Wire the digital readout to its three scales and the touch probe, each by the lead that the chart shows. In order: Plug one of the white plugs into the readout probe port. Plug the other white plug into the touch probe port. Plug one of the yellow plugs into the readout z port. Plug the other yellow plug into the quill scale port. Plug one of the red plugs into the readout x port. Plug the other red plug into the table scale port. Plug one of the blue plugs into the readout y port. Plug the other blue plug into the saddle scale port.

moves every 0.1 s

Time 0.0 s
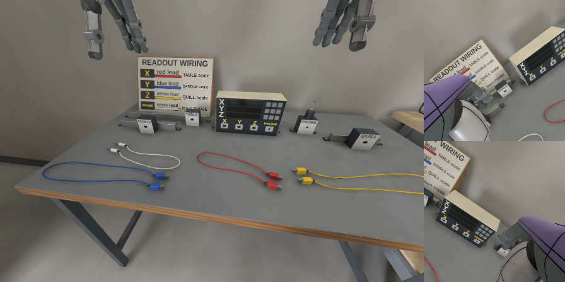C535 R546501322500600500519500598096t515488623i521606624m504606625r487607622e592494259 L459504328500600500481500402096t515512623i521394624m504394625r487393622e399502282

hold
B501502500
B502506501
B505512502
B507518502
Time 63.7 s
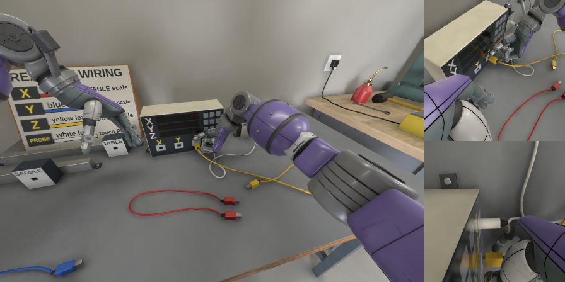C535 R484579365409527531519595474011t515539624i521589626m505540564r490537558e553548288 L442551321526579445459458419096t515512623i521394624m504394625r487393622e381527269

Rt500498500
hold
Rt500499500
R503500500
R507500499
R512500498
R515500497
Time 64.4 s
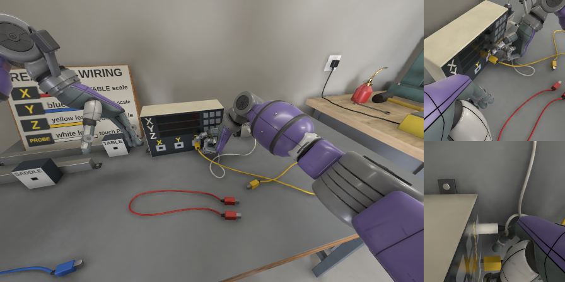C535 R487579364409527531519595474013t515537624i520589625m505540564r490537558e555549287 L442551321526579445459458419096t515512623i521394624m504394625r487393622e381527269

R513500498
R506500499
hold
hold
R500500500
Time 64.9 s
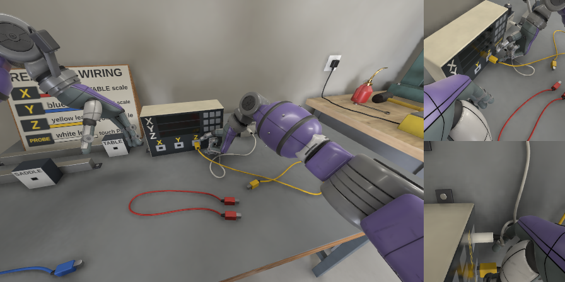C535 R490579363409527530519595474013t515537624i521589625m505540564r490537558e558549287 L442551321526579445459458419096t515512623i521394624m504394625r487393622e381527269

R501499499501500497500t500480499i494495491m501504510r500503508
R503496497503499493500t501478493i495489483
R504495496504498489500t501483483i497490484
R503495495505498485500i501491491
R501496495505498484500t500500489i502490498m500500501
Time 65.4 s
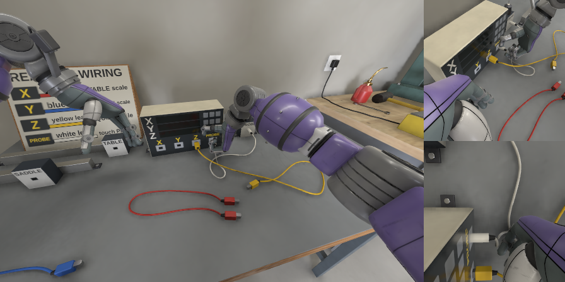C535 R492578362414542531538591481028t516517609i516575608m506544574r490540566e560546287 L442551321526579445459458419096t515512623i521394624m504394625r487393622e381527269

R499498495506498484500t500507496i501489500
R497500496506498483500t501511499i500495500
R496501496506498483500i500498500
R495503496505498483500t500504498i501494497m500500499r500500499
R494505497505498483500t499495500i500498500m499500500r500499500
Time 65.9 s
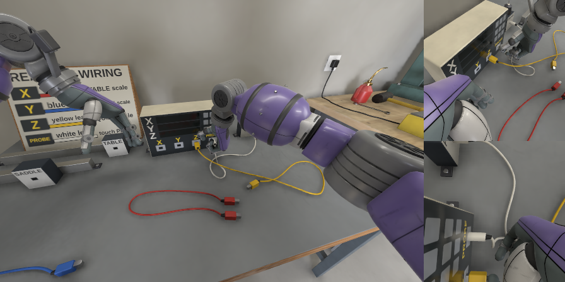C535 R491580360430563533565576492012t517527606i518564606m506544574r490540566e556539289 L442551321526579445459458419096t515512623i521394624m504394625r487393622e381527269

R492506497506497484500t500499500i500499501m500500501r500499500
R492507497506497484500t501502501m500500501r500500501
R491508498505498486500r500501500
R490510498504499489500t500506498i501494497m500500499r500501499
R490512499502500493500t501514494i503486493m500500497r500500497
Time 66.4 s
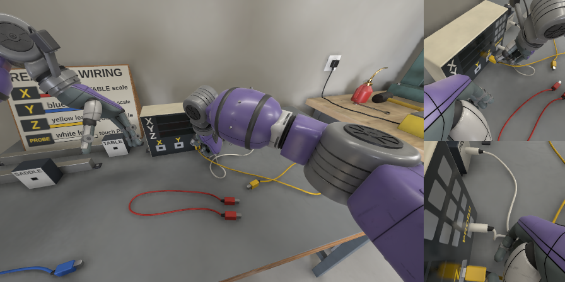C535 R487585358446576537582558501007t517530606i518562606m506543574r490541566e547536290 L442551321526579445459458419096t515512623i521394624m504394625r487393622e381527269

R491512499t500501500i500501500m499500500r500499500
R493509499500500499500m500500501r500500501
Rt499492504
Rt499494503
Rt500498501
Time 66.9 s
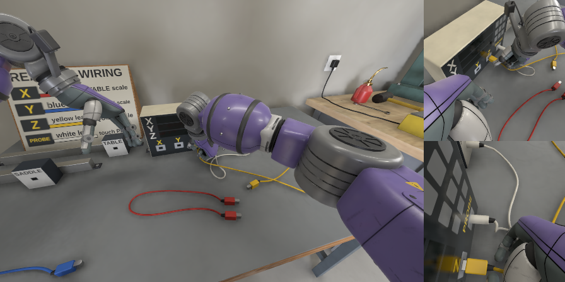C535 R484588358448577537583556501011t517528607i518564607m506543574r490540566e543538290 L442551321526579445459458419096t515512623i521394624m504394625r487393622e381527269

hold
R500500501t500506499i500495500
R499500502
R499500502
Ri500495500
R500499501
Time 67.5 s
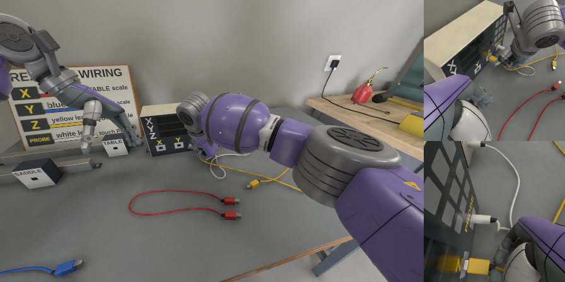C535 R484588359448577537583556501002t517534606i518559608m506543574r490540566e542537290 L442551321526579445459458419096t515512623i521394624m504394625r487393622e381527269

Rt500502500i500495500
Rt501503500i501495500
Ri501495500
Rt501503500i500500499
Rt501500499i500498498
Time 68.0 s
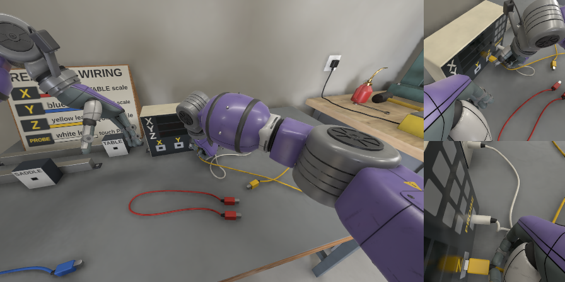C535 R484587359448577537583556501000t517536607i519555608m506543574r490540566e542537290 L442551321526579445459458419096t515512623i521394624m504394625r487393622e381527269

Rt501503498i501495497m500500499r500500499
Rt501506496i501491496m500500497r500500497
Rt501508496
R499500502m500500497r500500497
R499499504i502492496m500500497r500500497
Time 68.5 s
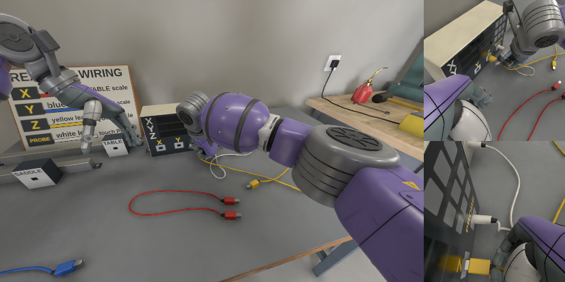C535 R484587359448577537583556501000t516536606i519554608m506544571r490541562e542537290 L442551321526579445459458419096t515512623i521394624m504394625r487393622e381527269

R499499506m500500497
R498499508m500500497r500500497
R497499510m500500497
R496499510m500500497r500501497
R497498512m500500497r500501497
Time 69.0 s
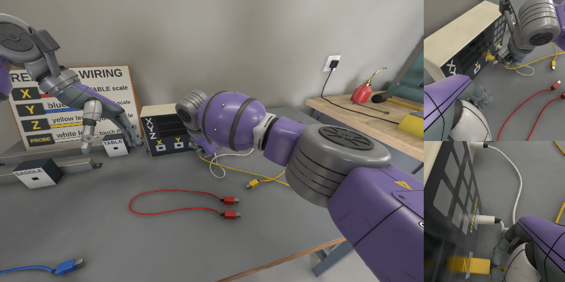C535 R483587361448577537583556500000t517537605i521554607m506544566r490541558e539537290 L442551321526579445459458419096t515512623i521394624m504394625r487393622e380528269

R497499514m500500497
R497499515m500501498r500501498
R497499515
R498499513m500501499r500501499
R499499509t502506498
